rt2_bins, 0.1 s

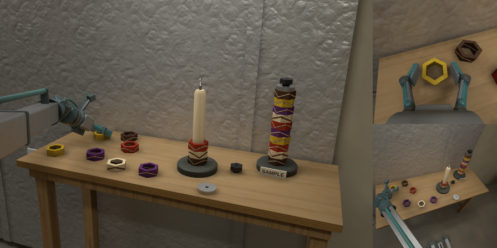R 1114 332 28, 79 -23 -57, -27 -96 0, 70. Camera -42 -410 506, 90 31 -31, 34 -94 3

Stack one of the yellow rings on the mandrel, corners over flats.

0 128 128 127 128 128 128 134
